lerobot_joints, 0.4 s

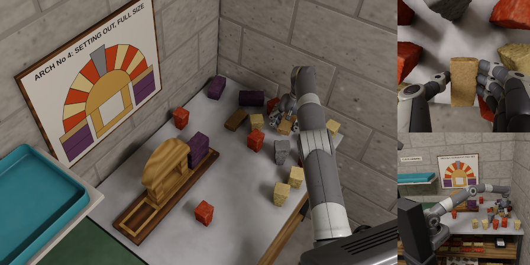R joints 18 68 -20 41 -1 85 -97, 762 -308 75, 6 5 -100, 77 63 8, 50, tips 0 -37 175, 30 36 178, 0 36 178, -30 36 178. Torso joints 736. Base. Camera -118 476 1376, 59 -25 -77, -40 -92 -1
{"j1.pos": 18.1, "j2.pos": 68.4, "j3.pos": -20.5, "j4.pos": 40.8, "j5.pos": -0.6, "j6.pos": 85.4, "j7.pos": -97.1, "grip.pos": 33, "thumb_x.pos": 0.0, "thumb_y.pos": -37.4, "thumb_z.pos": 175.2, "index_x.pos": 30.3, "index_y.pos": 36.2, "index_z.pos": 177.8, "middle_x.pos": 0.0, "middle_y.pos": 36.2, "middle_z.pos": 177.8, "ring_x.pos": -30.3, "ring_y.pos": 36.4, "ring_z.pos": 178.1, "t1.pos": 735.7, "forward.pos": 0.0, "left.pos": 0.0, "turn_left.pos": 0.0}

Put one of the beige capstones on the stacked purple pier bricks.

{"j1.pos": 15.9, "j2.pos": 64.8, "j3.pos": -22.8, "j4.pos": 45.2, "j5.pos": 1.7, "j6.pos": 85.3, "j7.pos": -97.2, "grip.pos": 23, "thumb_x.pos": 0.0, "thumb_y.pos": -15.5, "thumb_z.pos": 169.2, "index_x.pos": 30.3, "index_y.pos": 24.6, "index_z.pos": 175.7, "middle_x.pos": 0.0, "middle_y.pos": 24.3, "middle_z.pos": 175.5, "ring_x.pos": -30.3, "ring_y.pos": 24.7, "ring_z.pos": 175.8, "t1.pos": 734.7, "forward.pos": 0.0, "left.pos": 0.0, "turn_left.pos": 0.0}
